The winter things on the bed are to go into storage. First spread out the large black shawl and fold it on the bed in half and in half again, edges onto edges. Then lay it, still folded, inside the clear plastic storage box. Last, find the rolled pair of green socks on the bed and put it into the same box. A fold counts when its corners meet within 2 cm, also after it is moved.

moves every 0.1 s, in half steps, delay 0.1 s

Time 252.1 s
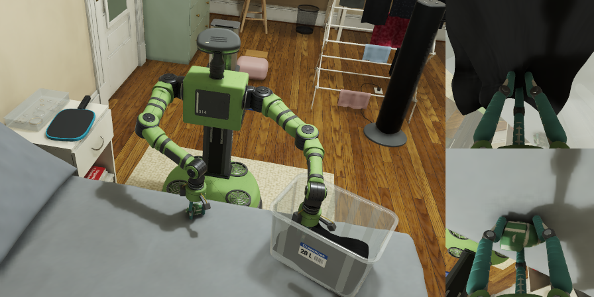C536 R488799557500600500453500412053e436723600 L593790523497600501490501400021e596722591

hold
R500500500 L501502502
hold
R500500500500500500490
hold
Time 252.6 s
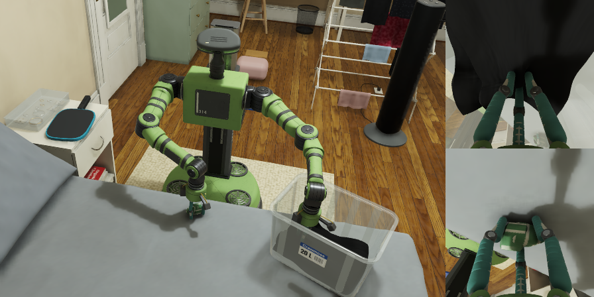C536 R488799557500600500453500412051e436723600 L593790523497600502490501401021e596722591

hold
hold
hold
hold
hold
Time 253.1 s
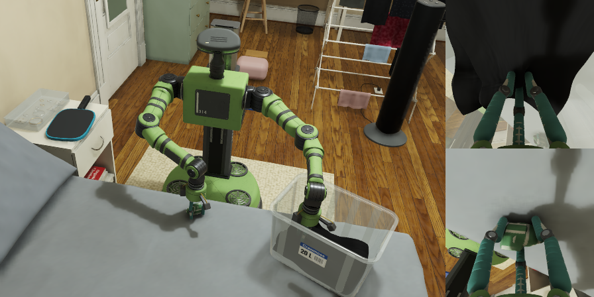C536 R488799557500600500453500412050e436723600 L593790523497600502490501401021e596722591

hold
hold
R498464479 L498474497499500498500
R496432459496500498500 L496446491498500497500
R494416441486500497500 L494418484497500495490
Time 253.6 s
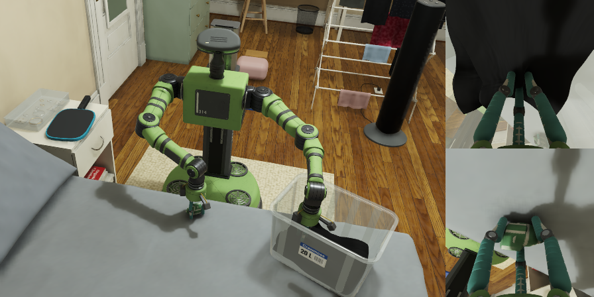C536 R488794554500600499453499412050e436721600 L592786522498600501490501400020e596720591

R493432440478500496500 L498410482496500493500
R493458440467500493500 L502404477492500488500e490450492
R493476440460500491500 L508402473490500485500
R494488441454500490500 L515398468488500482500
R494490441453500488500e461492510 L519396468487500480500
